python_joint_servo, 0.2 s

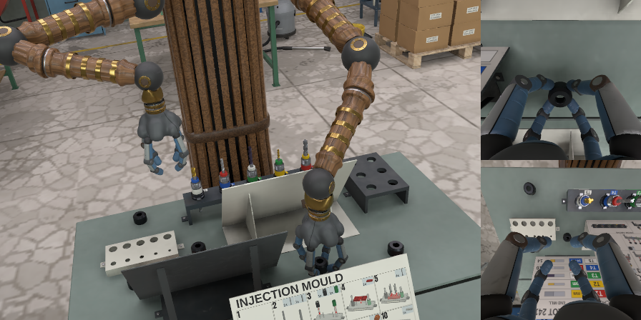R joints 70 88 -110 138 73 -77 25, 450 -281 1127, 0 1 -100, 70 71 1, 58, tips 0 -39 179, 39 0 179, 0 39 179, -39 0 179. L joints 16 72 -116 59 85 -59 4, 766 85 878, 1 0 -100, -71 71 0, 41, tips 0 30 178, 32 0 178, -1 -31 178, -29 0 177. Torso joints 559. Base. Camera 1718 -282 1884, -84 15 -53, 23 97 -10
right.servo_j([1.218, 1.542, -1.922, 2.413, 1.279, -1.353, 0.442])
right.gripper.move(0.058)
right.move_thumb(0.000, -0.039, 0.179)
right.move_index(0.039, 0.000, 0.179)
right.move_middle(0.000, 0.039, 0.179)
right.move_ring(-0.039, 0.000, 0.179)
left.servo_j([0.281, 1.251, -2.019, 1.031, 1.490, -1.024, 0.063])
left.gripper.move(0.041)
left.move_thumb(0.000, 0.030, 0.178)
left.move_index(0.032, 0.000, 0.178)
left.move_middle(-0.001, -0.031, 0.178)
left.move_ring(-0.029, 0.000, 0.177)
torso.move(0.559)
base.move(0.000, 0.000, 0.000)

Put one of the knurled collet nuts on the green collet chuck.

right.servo_j([1.218, 1.541, -1.924, 2.412, 1.278, -1.352, 0.442])
right.gripper.move(0.057)
right.move_thumb(0.000, -0.039, 0.180)
left.servo_j([0.322, 1.330, -2.005, 1.146, 1.508, -1.079, 0.109])
left.gripper.move(0.026)
left.move_thumb(0.000, 0.015, 0.171)
left.move_index(0.012, 0.001, 0.168)
left.move_middle(0.000, -0.010, 0.168)
left.move_ring(-0.013, 0.000, 0.168)
